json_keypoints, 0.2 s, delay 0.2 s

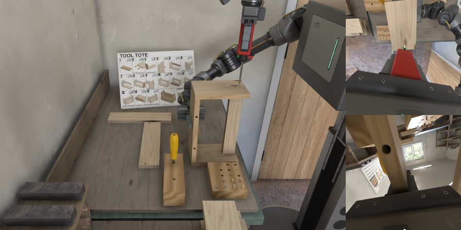R 541 1 176, -5 100 0, -100 -5 0, 18. L 386 -7 492, 1 0 -100, -25 -97 0, 42. Base. Camera 631 883 741, -1 -86 -51, -100 1 1
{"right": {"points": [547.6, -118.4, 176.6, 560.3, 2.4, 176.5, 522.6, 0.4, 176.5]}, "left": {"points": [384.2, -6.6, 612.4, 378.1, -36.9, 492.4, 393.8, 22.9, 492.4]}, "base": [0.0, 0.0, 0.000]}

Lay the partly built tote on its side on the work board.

{"right": {"points": [547.9, -118.0, 176.3, 551.5, 2.4, 176.2, 531.5, 1.3, 176.3]}, "left": {"points": [455.4, 59.3, 613.6, 452.2, 33.3, 493.7, 462.3, 84.5, 493.6]}}
